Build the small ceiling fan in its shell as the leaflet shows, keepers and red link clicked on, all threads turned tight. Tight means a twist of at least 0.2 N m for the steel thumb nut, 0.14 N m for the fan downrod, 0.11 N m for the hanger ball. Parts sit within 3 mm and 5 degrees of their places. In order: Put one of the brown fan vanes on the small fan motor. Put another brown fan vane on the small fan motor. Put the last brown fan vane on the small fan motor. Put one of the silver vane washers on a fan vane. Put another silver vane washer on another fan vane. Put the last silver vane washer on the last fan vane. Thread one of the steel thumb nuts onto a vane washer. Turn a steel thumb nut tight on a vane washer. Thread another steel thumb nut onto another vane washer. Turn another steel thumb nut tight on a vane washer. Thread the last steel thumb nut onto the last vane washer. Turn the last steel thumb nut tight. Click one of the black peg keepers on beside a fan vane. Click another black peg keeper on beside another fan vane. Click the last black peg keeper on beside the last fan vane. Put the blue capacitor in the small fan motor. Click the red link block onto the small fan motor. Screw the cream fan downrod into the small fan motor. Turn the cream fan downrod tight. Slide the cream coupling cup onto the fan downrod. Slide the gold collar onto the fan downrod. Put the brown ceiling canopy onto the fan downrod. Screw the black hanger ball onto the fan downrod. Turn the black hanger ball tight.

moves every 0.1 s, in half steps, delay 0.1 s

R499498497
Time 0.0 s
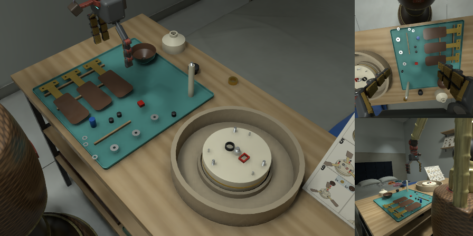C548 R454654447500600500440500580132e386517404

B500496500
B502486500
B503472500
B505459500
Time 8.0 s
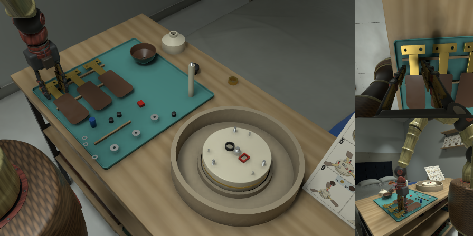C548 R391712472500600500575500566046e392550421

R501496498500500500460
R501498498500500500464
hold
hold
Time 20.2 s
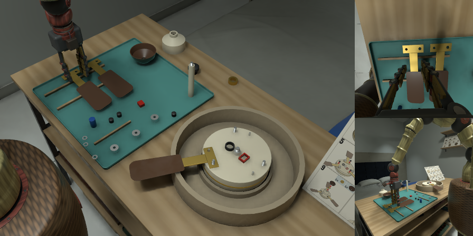C548 R408706487500600500575500566045e402552423

hold
R502496496
hold
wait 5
R499512497
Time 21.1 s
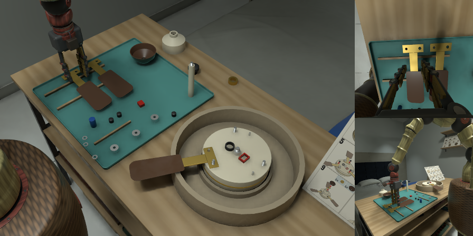C548 R408706487500600500575500566045e402552423

R499526497
R499532497
R500524500
R499512497
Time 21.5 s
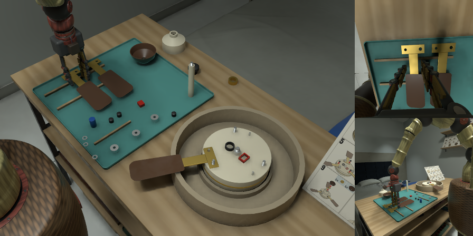C548 R408711487500600500575500566045e402556425

hold
hold
hold
R500498496
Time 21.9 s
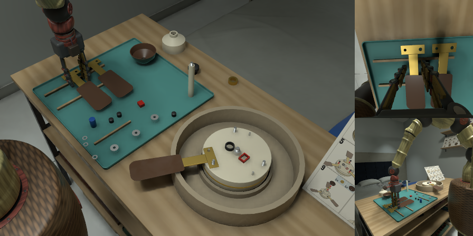C548 R408712487500600500575500566044e402557426

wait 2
R500496496500500500460
R500496496500500500460
R500496496500500500460
hold
R499498497500500500460
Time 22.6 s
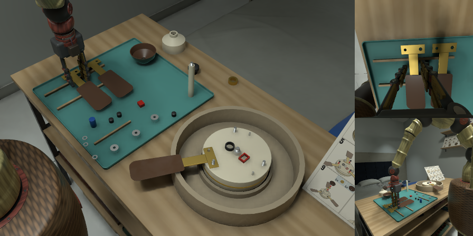C548 R408712487500600500575500566038e402556426

hold
hold
hold
hold
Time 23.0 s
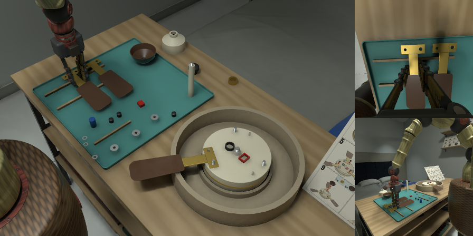C548 R408712487500600500575500566028e402556426

hold
R499472497
R499444497
R500406500
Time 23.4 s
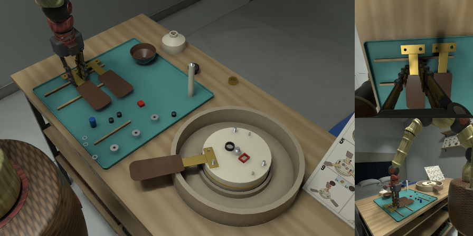C548 R408709487500600500575500566027e402555425

R502382495497498501500
R512366492498494499500
R525368487498490499500
R553384475500478500500
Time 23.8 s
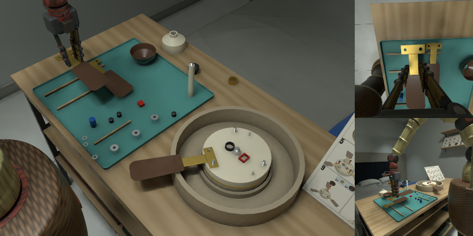C548 R410686486500600501573499568027e402542415

R582408464499466502500
R605444455498454499500
R618474449498450499500
R622496447499448497500
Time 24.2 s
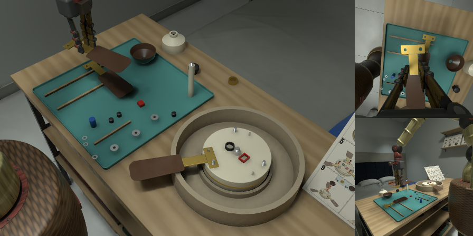C548 R427670479499600501553500585027e408531402

R624502446499446497500
R625504446499446497500
R625506444499446497500
R625506446499446497500
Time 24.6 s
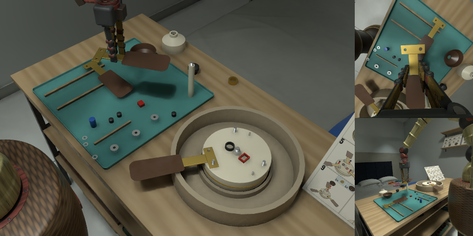C548 R452671469499600500518500598027e419531397

R625506446499446497500
R625504446500448496500
R623506445500448496500
R623506445499446497500
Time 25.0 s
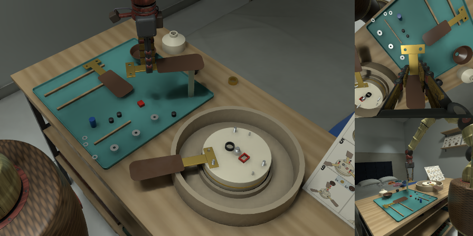C548 R478673458499600500480500598027e431533394

R625506446499446497500
R626506446501446498500
R626504446501446498500
R625504446499446497500
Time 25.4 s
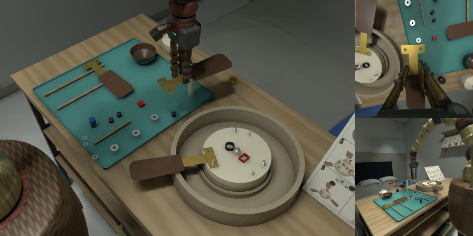C548 R503675447499600500444499583027e444537391

R623506445500448496500
R622506447500448496500
R622506447501448498500
R611516451499452497500
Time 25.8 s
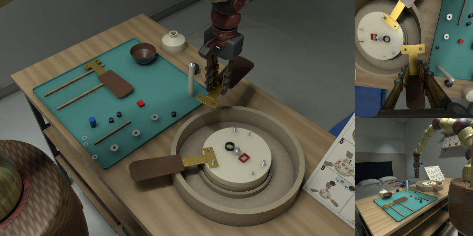C548 R529677436499600500418499557027e457544388

R597532458500458496500
R566548470500470496500
R536558483501484498500
R511552494501494498500
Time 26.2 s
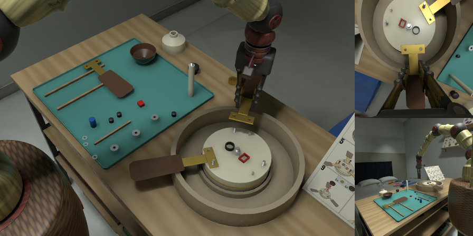C548 R547685428499600500406499533027e470554386

R501536498501498498500
R498516499
hold
hold
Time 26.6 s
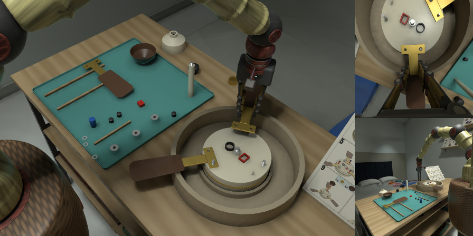C548 R548692428500600500405500532027e473559386

hold
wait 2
R497498501
hold
R496496500
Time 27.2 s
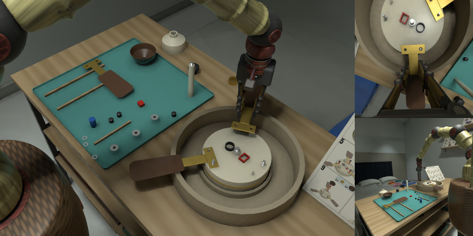C548 R548692428500600500405500532027e473559387

hold
hold
hold
hold
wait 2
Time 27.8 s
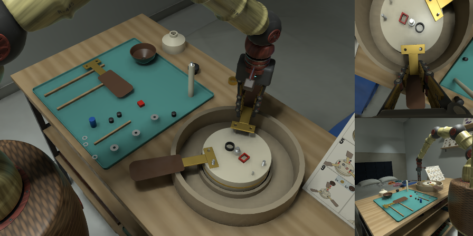C548 R547692428500600500405500532027e473559387

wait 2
R498502499
R500506500
R500508500
R501506498
R499512497
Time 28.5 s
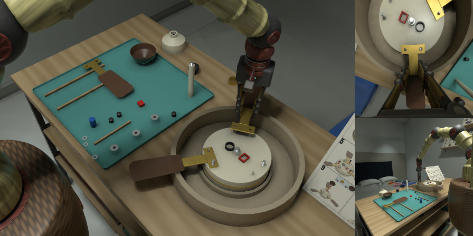C548 R547694428500600500405500532027e474560387

R497518497
R498520499
R498516499
R498508499
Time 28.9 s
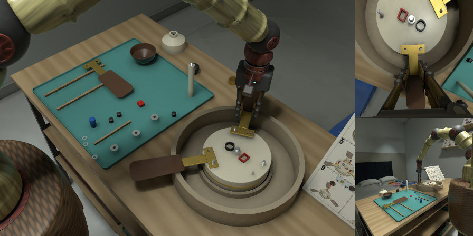C548 R547698428500600500405500532027e475562388

hold
hold
R498498499500500500517
hold
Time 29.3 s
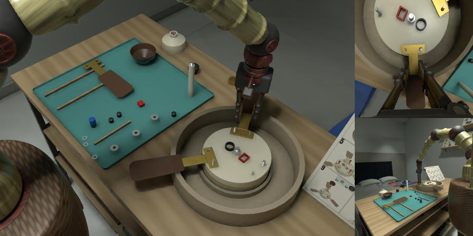C548 R547699428500600500405500532027e475563388

hold
hold
hold
R499496497
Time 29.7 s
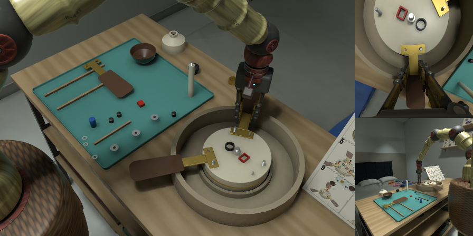C548 R547699428500600499405500532033e475564388

hold
hold
hold
hold
R496472500501502498500
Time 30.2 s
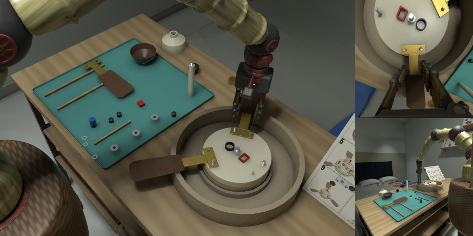C548 R547699428500600500405500532045e475563388

R487450505501506498500
R450450528500524500500
R408476551499544502500
R382498568499554502500
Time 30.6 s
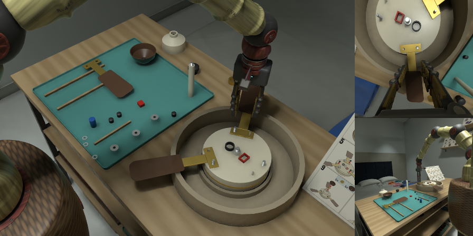C548 R544692430500600500408500538044e471558388

R378506573500558500500
R376510572500560500500
R377508570502560501500
R378508569501560503500
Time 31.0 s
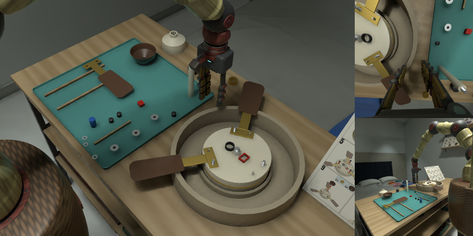C548 R519693445501600499431501572045e459552396

R379510567501560503500
R380510569501560503500
R380508569502560501500
R380508569502560501500
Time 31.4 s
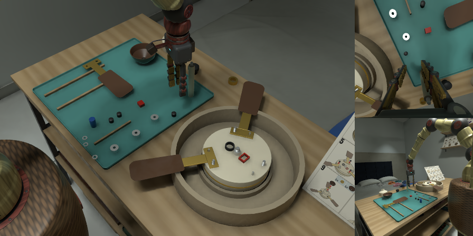C548 R494696460501600499467501594045e446550404

R378508569503558503500
R378508569503558503500
R380508569502560501500
R379508571502560501500
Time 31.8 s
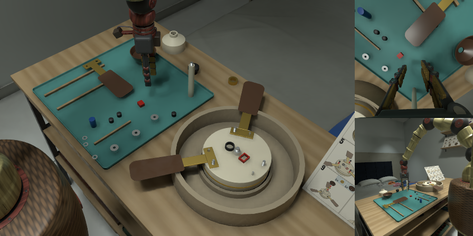C548 R469698475500600499508501600045e434551413

R379508571502560501500
R380508569501560503500
R383508567503558503500
R392508562503554503500
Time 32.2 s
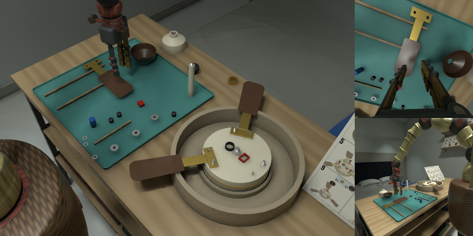C548 R444701490501600499549500587045e421554422

R408508551502546501500
R442514531502530501500
R475522513502514501500
R496518500
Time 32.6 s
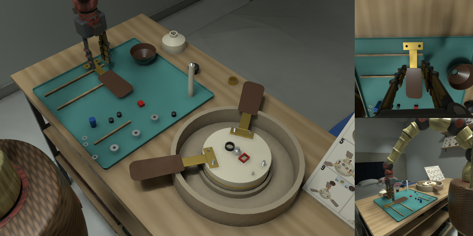C548 R425703502501600499574500567045e411559428

hold
hold
hold
hold
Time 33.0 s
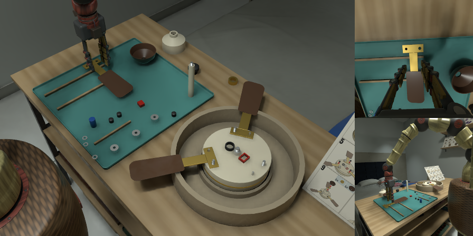C548 R425706502500600500575500566045e411560430

hold
R502496496
hold
R502496496
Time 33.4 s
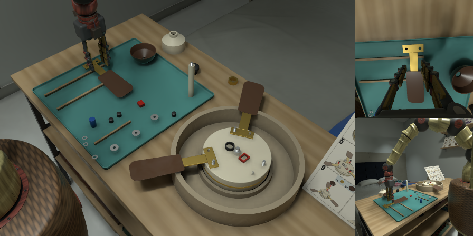C548 R425706502500600500575500566045e411560430

hold
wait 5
R499510497
R498526499
R498532499
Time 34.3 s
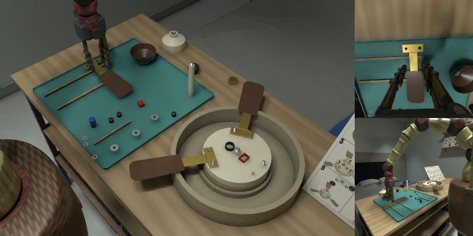C548 R425707502500600500575500566045e411561430

R498524499
R499510497
hold
hold
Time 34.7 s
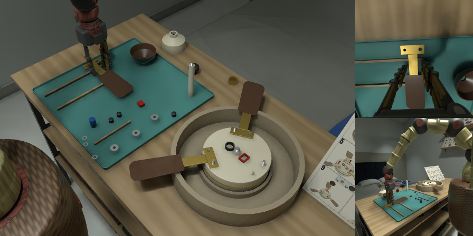C548 R425712502500600500575500566044e411565432

hold
hold
R500498496
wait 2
R500498496499498502460
R500498496499498502460e503502512
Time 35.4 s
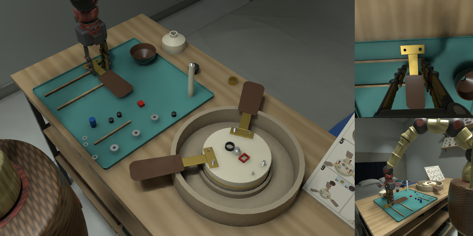C548 R425712502500600500575500566045e411565432

R499498497500500500460
hold
R498498495498500499460
R498496495500500500465
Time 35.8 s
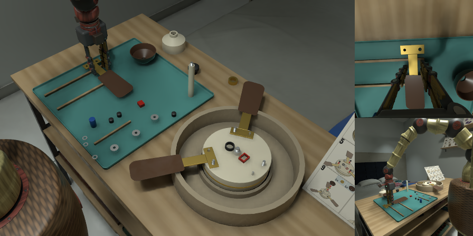C548 R425712503500600501575500566035e412564432

hold
hold
hold
hold
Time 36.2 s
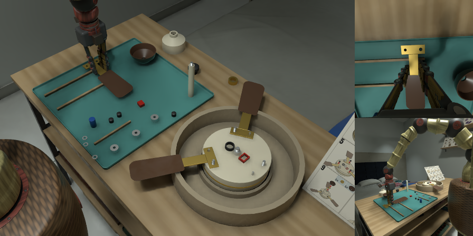C548 R425712502500600500575500566027e411564432

hold
hold
R502472496
R507446490
R531424470500500500500
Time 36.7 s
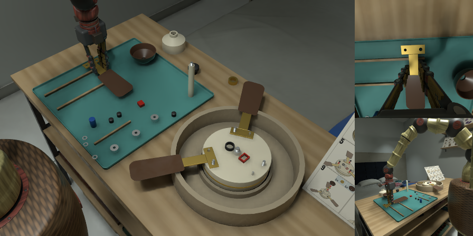C548 R425709502500600501575499566027e411563431

R556422442
R580442422
R593468408
R597486403
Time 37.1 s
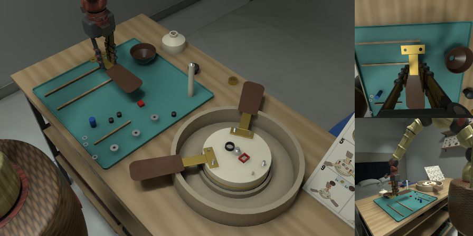C548 R438697490500600501575500566027e416551421

R598486406
R599484404
R598484401
R597484403
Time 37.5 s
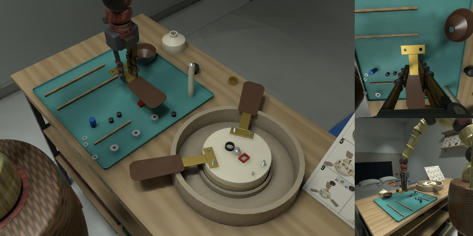C548 R458694470499600501575500566027e427544410

R599484404
R599486404
R600486402
R599486404
